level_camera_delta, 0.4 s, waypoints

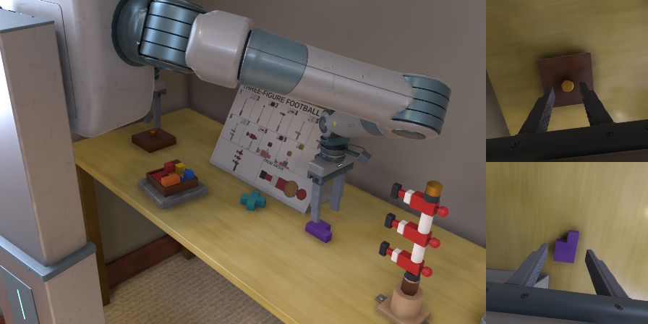R 240 737 1089, 0 100 0, -74 0 -67, 71. L -306 729 1625, 0 100 -1, 69 0 -73, 48. Base. Camera 813, 1 48 88, 100 -3 0

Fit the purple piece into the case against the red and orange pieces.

R501554501 L500500500 B500500500
